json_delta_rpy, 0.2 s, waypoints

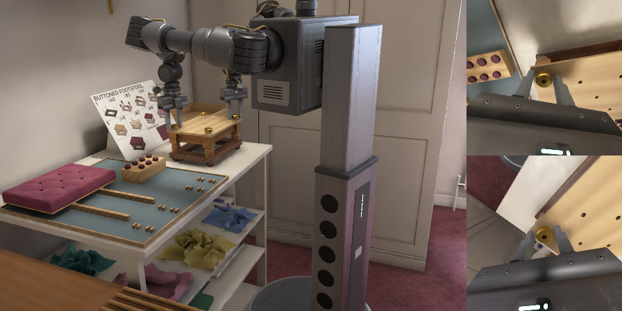R 465 -119 148, 0 0 -100, 32 95 0, 40. L 556 137 149, 0 0 -100, -15 -99 0, 40. Base. Camera -684 1167 575, 63 -70 -33, -75 -66 -3

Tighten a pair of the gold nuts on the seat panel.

{"right": {"position": {"x": 0.0, "y": -0.1, "z": 0.2}, "rotation": {"roll": 0.0, "pitch": 0.0, "yaw": -0.1}}, "left": {"position": {"x": -0.2, "y": 0.1, "z": -0.1}, "rotation": {"roll": 0.0, "pitch": 0.0, "yaw": -0.1}}}
